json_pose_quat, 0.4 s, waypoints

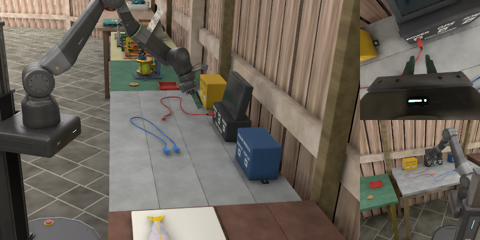R 648 287 86, 43 7 -90, 15 -99 0, 28. Base. Camera 970 -1398 679, -22 91 -36, 97 25 3
{"arm": {"position": [0.648, 0.287, 0.086], "rotation": [0.017, -0.972, -0.075, -0.223], "gripper": 0.028}, "base": [0.000, 0.000, 0.000]}

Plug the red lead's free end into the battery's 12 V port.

{"arm": {"position": [0.586, 0.291, 0.080], "rotation": [-0.044, -0.957, 0.184, -0.220], "gripper": 0.021}}
